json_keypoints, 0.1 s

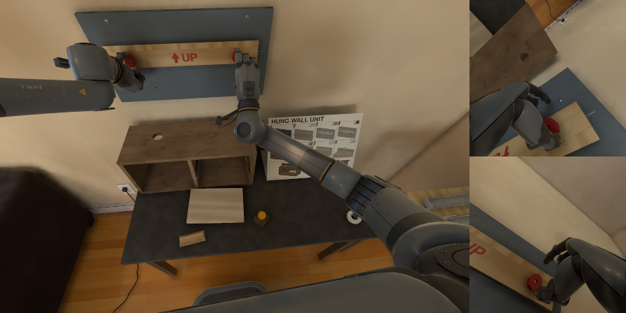R 714 -115 519, 100 -6 0, 0 -7 100, 29, tips 17 15 123, 26 77 125, 6 44 75, -13 40 66. L 776 230 499, 100 -5 0, 0 10 99, 40, tips 16 -10 123, 27 -89 125, 6 -44 75, -13 -41 66. Base. Head -9 52. Camera 124 -9 810, 61 -10 -78, -15 -99 0
{"right": {"points": [594.5, -108.4, 518.8, 714.4, -113.4, 494.6, 714.2, -116.6, 543.1], "thumb": [16.5, 15.3, 123.2], "index": [26.3, 76.9, 124.9], "middle": [5.6, 43.9, 74.7], "ring": [-13.1, 40.4, 66.3]}, "left": {"points": [656.1, 236.0, 499.1, 776.1, 232.7, 529.2, 775.8, 226.5, 469.3], "thumb": [16.3, -9.8, 123.5], "index": [27.4, -89.0, 125.0], "middle": [5.6, -43.9, 74.8], "ring": [-13.1, -40.6, 66.2]}, "base": [0.0, 0.0, 0.000], "head": [-0.153, 0.902]}

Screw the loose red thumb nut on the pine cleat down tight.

{"right": {"points": [595.1, -110.0, 518.2, 715.0, -115.0, 494.0, 714.8, -118.3, 542.6], "thumb": [15.9, 14.7, 123.2], "index": [25.7, 77.6, 124.9], "middle": [5.6, 43.7, 74.5], "ring": [-13.3, 40.6, 66.2]}, "left": {"points": [655.8, 230.8, 497.1, 775.9, 226.1, 526.5, 775.3, 220.6, 467.0], "thumb": [10.3, -9.7, 123.5], "index": [27.0, -89.2, 125.0], "middle": [5.6, -44.1, 74.3], "ring": [-13.3, -40.6, 66.3]}}
